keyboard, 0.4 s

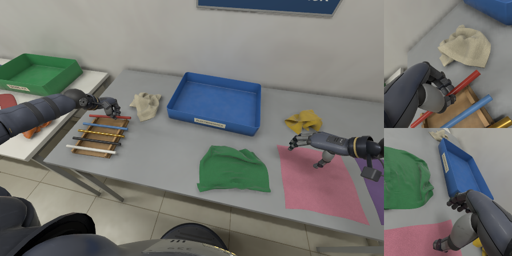R 408 508 267, -5 100 6, -68 -8 73, 80, tips 15 0 124, 21 94 125, 4 94 125, -12 95 121, -28 95 107. L -379 572 524, 1 100 0, -25 0 -97, 6, tips 16 -36 124, 21 -57 126, 3 -56 125, -12 -51 121, -28 -52 110. Base. Head 10 52. Camera 641, 0 79 61, 100 0 0

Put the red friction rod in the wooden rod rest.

L> a8 f5 w5 x6
